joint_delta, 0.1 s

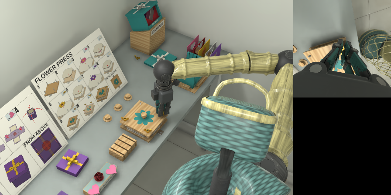R joints 97 61 84 123 93 88 164, 615 -253 871, 0 0 -100, -98 22 0, 8. Torso joints 536. Base. Camera -290 462 2143, 57 -40 -72, -57 -82 0

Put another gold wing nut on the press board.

R499499499499499498497532 B500500500
